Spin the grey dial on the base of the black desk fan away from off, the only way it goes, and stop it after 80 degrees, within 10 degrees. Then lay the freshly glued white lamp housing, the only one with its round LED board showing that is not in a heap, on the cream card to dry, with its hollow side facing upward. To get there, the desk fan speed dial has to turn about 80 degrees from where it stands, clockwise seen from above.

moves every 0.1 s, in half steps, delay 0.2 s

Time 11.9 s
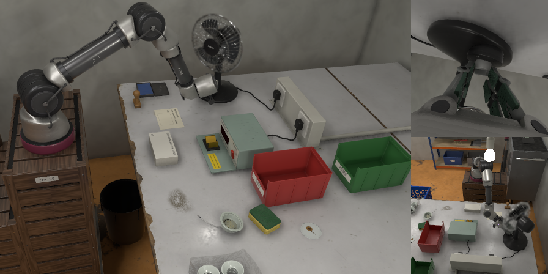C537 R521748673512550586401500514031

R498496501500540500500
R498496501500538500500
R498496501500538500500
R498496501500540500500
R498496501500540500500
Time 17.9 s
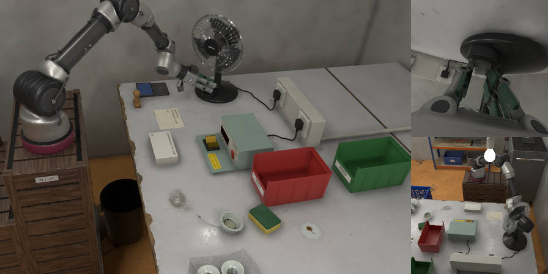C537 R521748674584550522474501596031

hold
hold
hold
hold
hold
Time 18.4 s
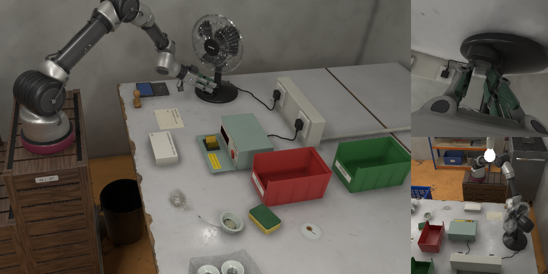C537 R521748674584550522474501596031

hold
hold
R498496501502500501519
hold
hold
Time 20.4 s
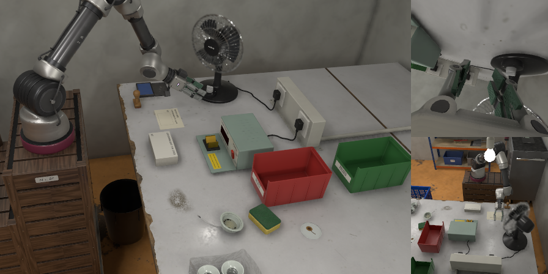C537 R508738640581555518477501597050

R501494377492510514513
R503494380493510515500
R506494381493510515520
R509496379494510513500
R509498379495510509509
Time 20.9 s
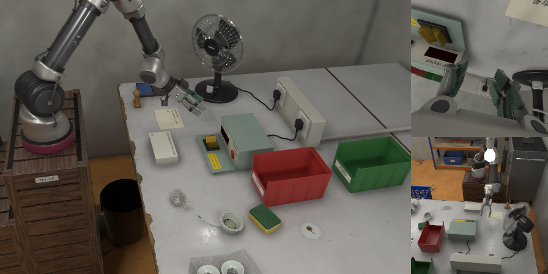C537 R508737609575566510483504599063

R510498382498510506500
R510498382499512504510
R513498381498514501500
R515500381498514499509
R515500381498512499500
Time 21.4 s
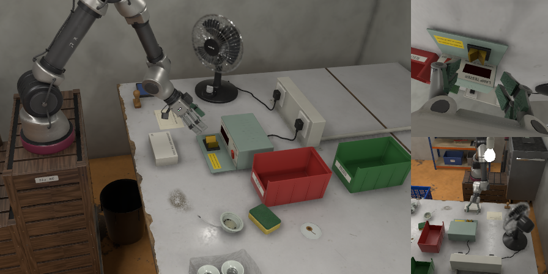C537 R510737579569572502491506599090

R517500382498512499510
R517500382498514499500
R518502382499514498504
R518502382499512498500
R520504383501512498500
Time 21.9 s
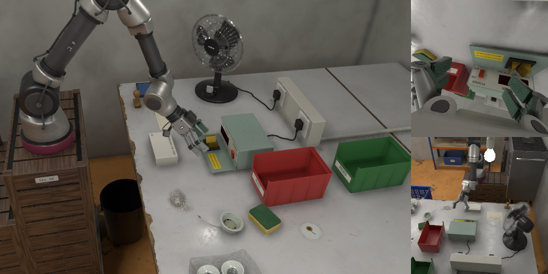C537 R514738549569573495501506600109

R520506385500512500500
R522506384498512499500
R524506384498512499500
R526508385499510498500
R528510385499510498500
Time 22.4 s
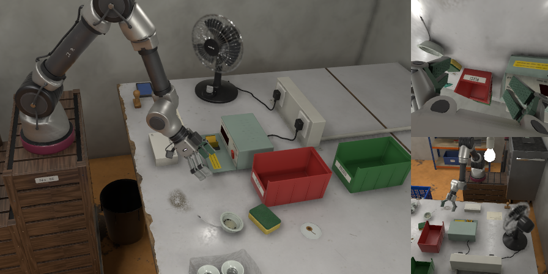C537 R519739519568572488511506599112

R529512388498510499500
R533516391498510499500
R531516405498508499500
R526516428499506498500
R519508458
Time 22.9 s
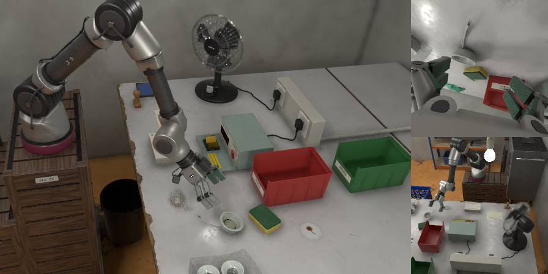C537 R527743490567572483519506598112

R510504482
hold
hold
hold
R498496499
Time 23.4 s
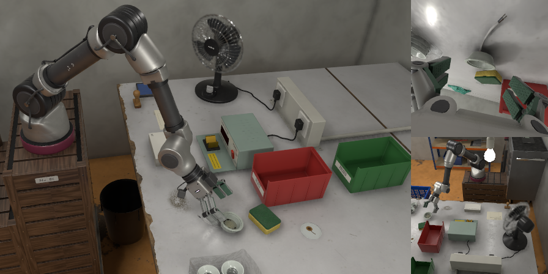C537 R531746480567572481521506598112

hold
hold
hold
hold
hold
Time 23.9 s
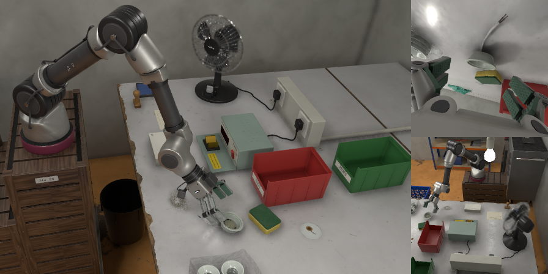C537 R531746480567572481521506597112

hold
hold
hold
hold
R498496501
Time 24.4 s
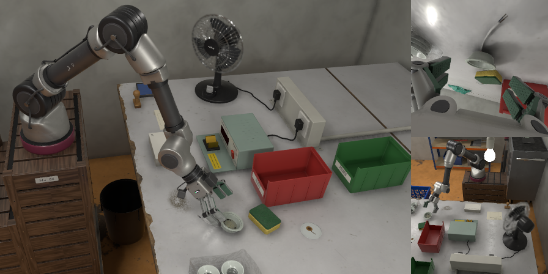C537 R531746480567572481521506597112

hold
hold
hold
hold
hold
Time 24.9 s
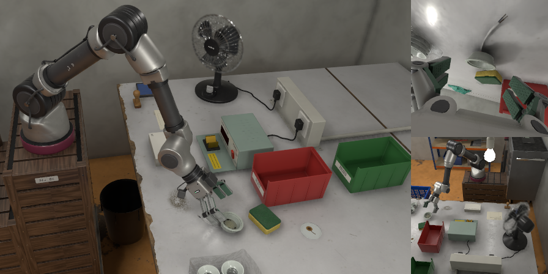C537 R531746480567572481521506597112

hold
hold
hold
hold
hold
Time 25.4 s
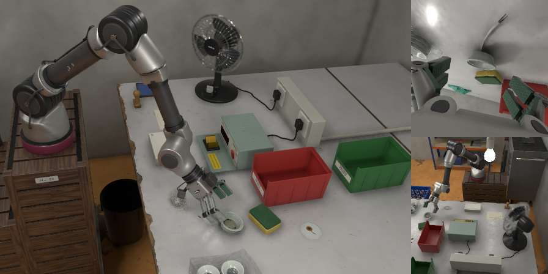C537 R531746480567572481521506597112

hold
hold
hold
hold
hold
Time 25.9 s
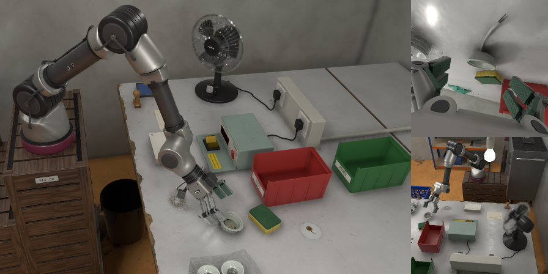C537 R531746480567572481521506597112

R511510497
R525524493
R536538490
R539540489
R534534489
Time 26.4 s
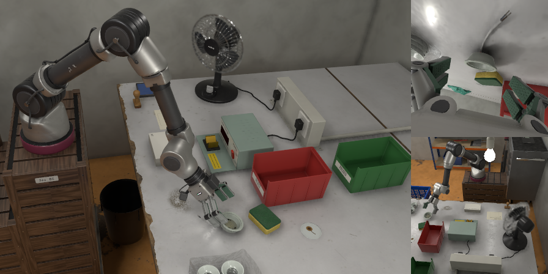C537 R533749479567572481521506597112

R525524493
R513510498
hold
hold
R498494501498500499464
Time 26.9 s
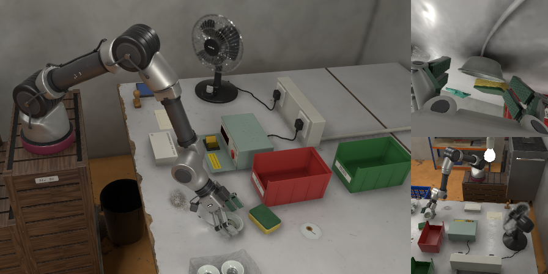C537 R541758476567572481521506598112

hold
hold
hold
hold
hold
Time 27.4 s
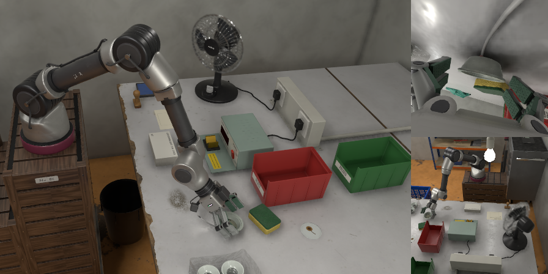C537 R541758477567572480521507597107

R498494499
R498482501
R498466501
R496444507
R493432510
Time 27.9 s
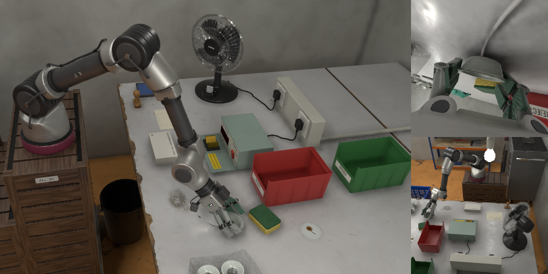C537 R541757476567572480521507597079

R494436513
R495454511
R496476507
hold
hold
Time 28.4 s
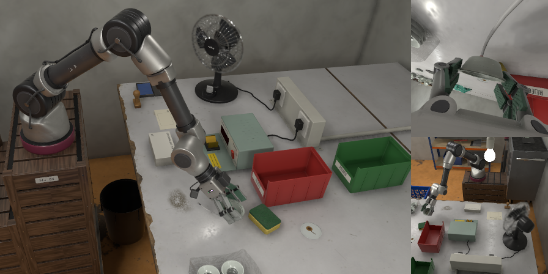C537 R540743479567571480521507597079

hold
hold
R498494501
hold
hold
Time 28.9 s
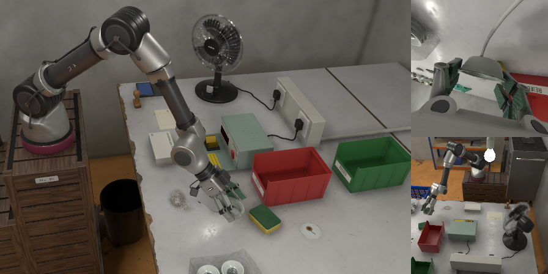C537 R540743479567572480521507597079

hold
hold
hold
hold
hold
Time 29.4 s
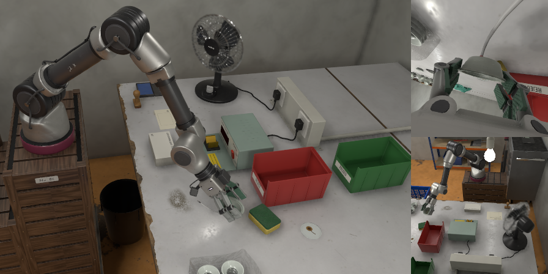C537 R540742479567572480521507597079

hold
hold
hold
hold
hold
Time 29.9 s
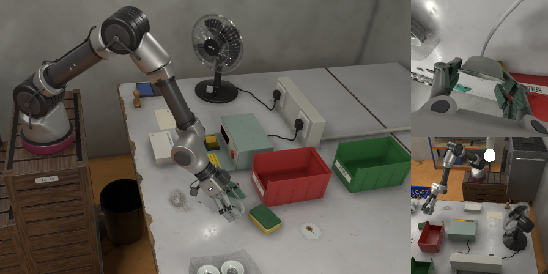C537 R540742479567572480521507597079

hold
hold
hold
hold
hold
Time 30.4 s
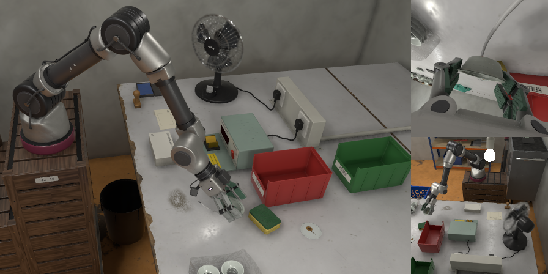C537 R540742479567572480521507597079

hold
hold
hold
hold
hold
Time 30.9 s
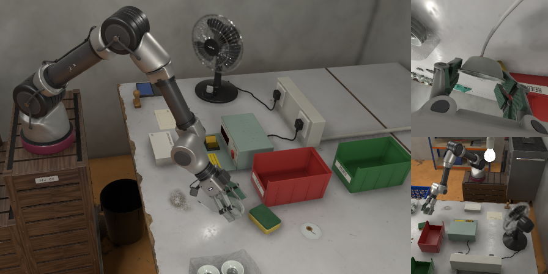C537 R540742479567572480521507597079

hold
hold
hold
hold
hold
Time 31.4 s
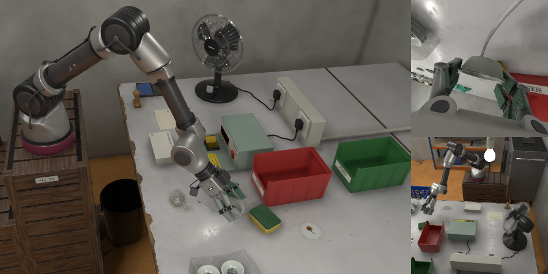C537 R540742479567572480521507597079

hold
hold
R490492520500498500500
R481488542500494500500
R470482572500490500500
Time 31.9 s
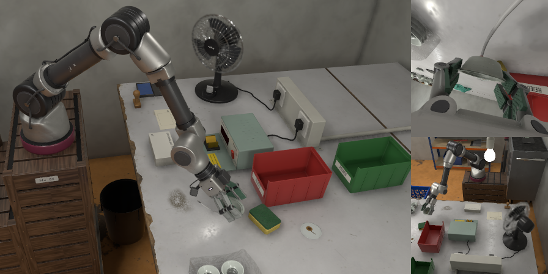C537 R540742479567572480521507597079

R462482593500486500500
R458482606500482500500
R457486610500480500500
R454490612502478501500
R454490612502476501500
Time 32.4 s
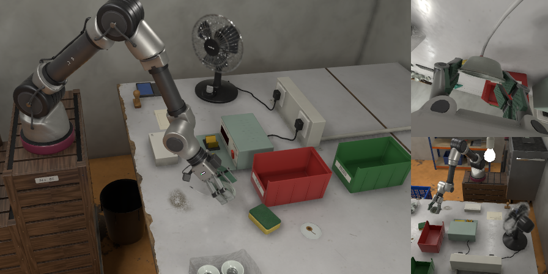C537 R533739497569572486512507599079

R454490612500476500500
R455492614500474500500
R455494614500474500500
R456494612502472501500
R454494612502472501500
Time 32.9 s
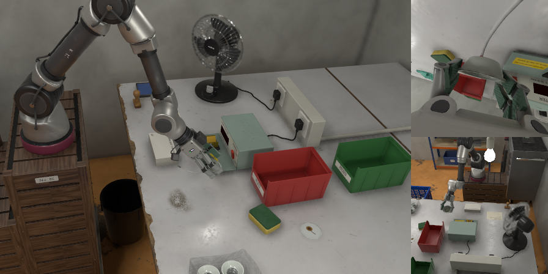C537 R522737525570572500492508599079

R454496613502472501500
R455496614500472500500
R455498614500472500500
R454500612502472501500
R454502612502472501500
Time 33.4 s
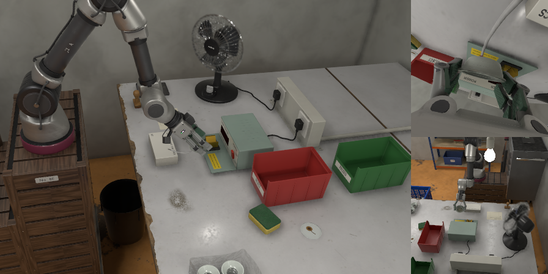C537 R511737554568572516470507595079

R456502612502472501500
R454502613502472501500
R454504613502474501500
R454506612500474500500
R456510612500476500500
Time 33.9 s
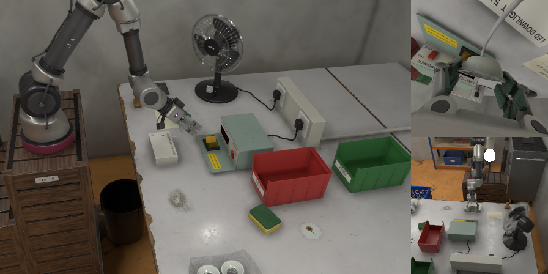C537 R500738582562572531449507586079

R456512612502476501500
R457518610502478501500
R455522608502480501500
R456534604500482500500
R462542593500484500500
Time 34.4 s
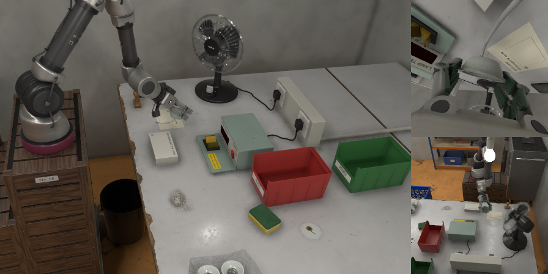C537 R489741611555572543433507574079

R474546565
R485540535
R494524513
hold
hold
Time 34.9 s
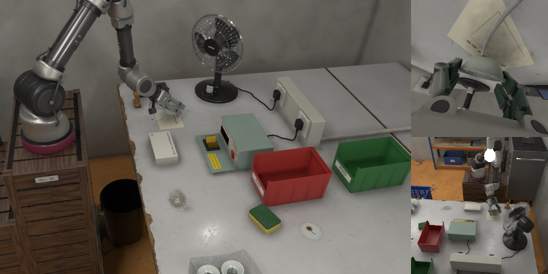C537 R481752630550572548426507567079

hold
hold
R499498498
R499498496
hold
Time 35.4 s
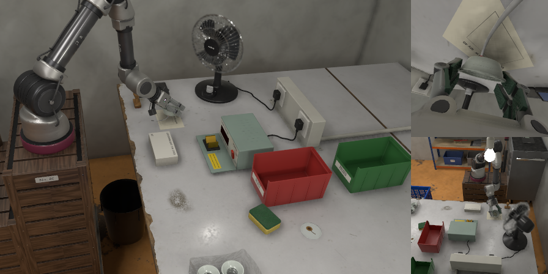C537 R481753631550572548426507567079

hold
hold
hold
hold
hold
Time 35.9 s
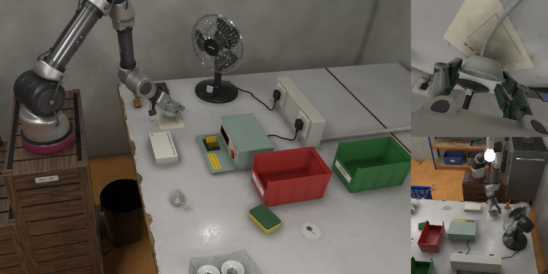C537 R481753630550572548426507567079

hold
hold
hold
hold
hold
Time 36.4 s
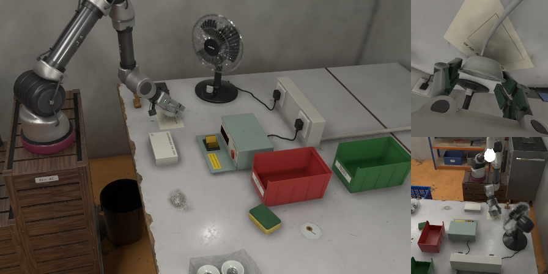C537 R481753630550572548426507567079

hold
hold
hold
hold
hold
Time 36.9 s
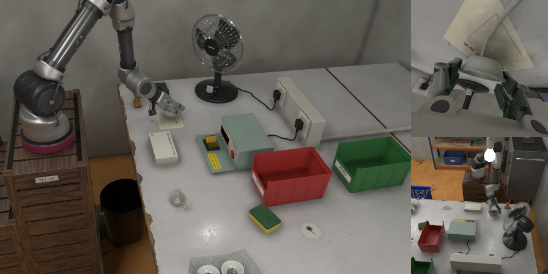C537 R481753630550572548426507567079

hold
hold
hold
hold
hold
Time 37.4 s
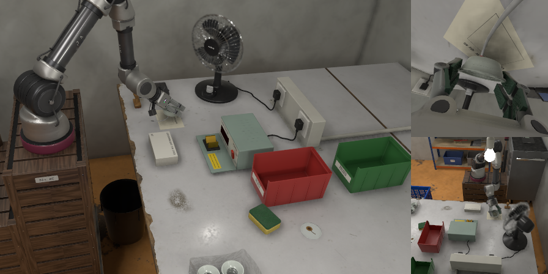C537 R481753630550572548426507567079

hold
hold
hold
hold
hold
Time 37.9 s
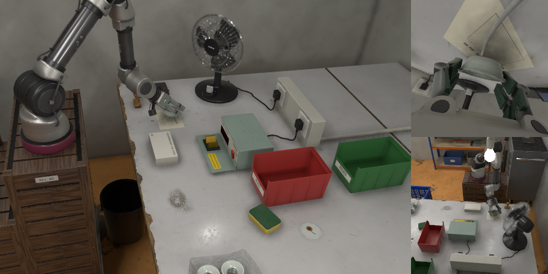C537 R481753630550572548426507567079

hold
hold
hold
hold
hold
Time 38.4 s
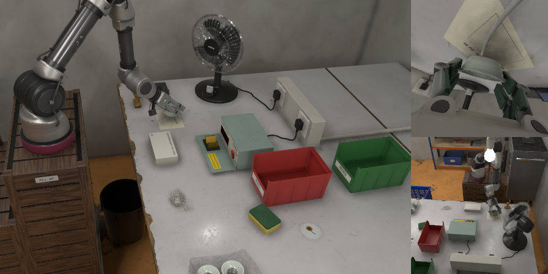C537 R481753630550572548426507567079

hold
hold
hold
hold
hold
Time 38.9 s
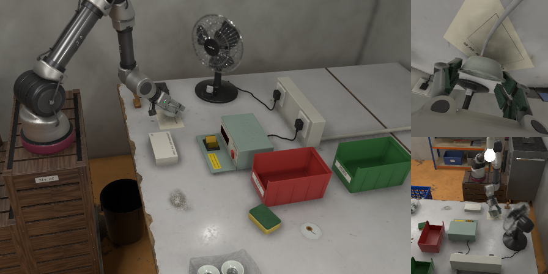C537 R481753630550572548426507567079

hold
hold
hold
hold
hold
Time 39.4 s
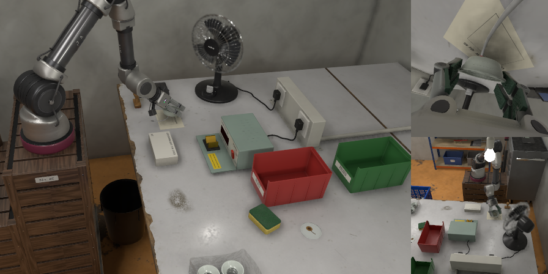C537 R481753630550572548426507567079

hold
hold
hold
hold
hold
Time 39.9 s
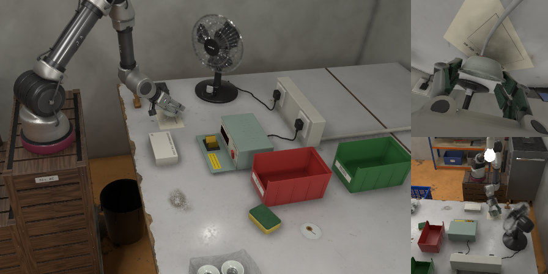C537 R481753630550572548426507567079

R500506500
R500516500
R500518500
R499514498500500500525
R499508498
